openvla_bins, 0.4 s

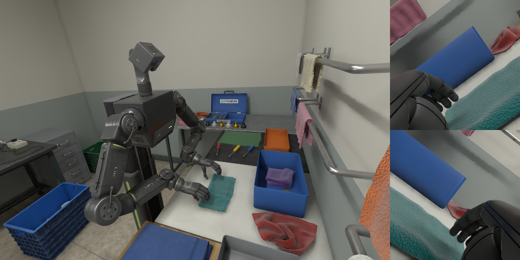R 40 318 852, 59 77 25, 75 -41 -52, 52, tips 12 3 104, 18 68 105, 3 67 105, -10 68 102, -23 70 92. L 102 253 992, 48 88 2, -76 40 52, 68, tips 13 5 102, 18 -76 105, 4 -75 106, -10 -76 102, -22 -75 92. Base. Camera 1447, -9 -92 -38

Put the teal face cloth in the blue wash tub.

125 115 121 135 120 146 143 129 134 128 128 128 128 128 128 128 128 128 128 128 128 128 128 114 125 135 120 145 197 128 120 130 128 128 128 128 128 128 128 128 128 128 128 128 128 128 128
